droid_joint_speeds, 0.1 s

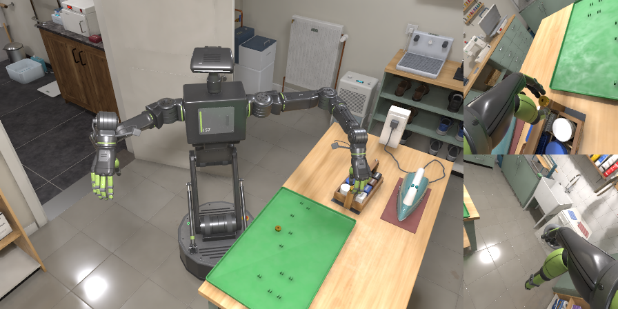R joints 86 56 -40 89 62 -105 26, 521 -396 350, 0 0 -100, 99 -16 0, 96, tips 15 -12 123, 21 106 124, 4 106 125, -13 107 122, -28 104 102. L joints 75 96 -77 91 95 -50 -5, 428 561 130, 0 -1 -100, -100 -1 0, 31, tips 15 -24 124, 23 -70 126, 6 -70 126, -10 -40 65, -22 -40 57. Torso joints 434. Base. Camera 1485 -104 1256, -76 10 -64, 12 99 0

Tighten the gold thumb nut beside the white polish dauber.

[-0.01, 0.00, 0.00, 0.00, 0.00, 0.01, 0.00, 0.00, 0.000, 0.000, 0.000, 0.000, 0.000, 0.000, 0.000, 0.000, 0.000, 0.000, 0.000, 0.000, 0.000, 0.000, 0.000, -0.09, -0.06, 0.08, 0.43, -1.37, -0.40, 2.36, 0.68, 0.000, 0.000, 0.000, 0.000, 0.000, 0.000, 0.000, 0.000, 0.000, 0.000, 0.000, 0.000, 0.000, 0.000, 0.000, 0.003, 0.000, 0.000, 0.00]
